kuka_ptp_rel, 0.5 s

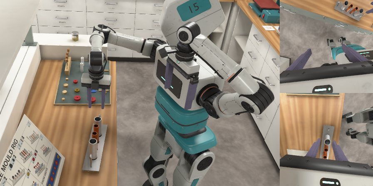R joints 102 38 -89 105 -79 95 8, 434 -149 192, 1 0 -100, -86 51 -1, 50. L joints 161 47 -104 105 -32 114 -115, 252 215 455, 0 0 -100, 0 -100 0, 128. Torso joints 399. Base. Camera 870 970 1169, -41 -69 -60, -88 47 7

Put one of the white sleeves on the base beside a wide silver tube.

R: PTP_REL {A1 -1.39, A2 22.53, A3 1.19, A4 12.83, A5 -1.39, A6 1.85, A7 -9.61}
R: GRIP(31.8)
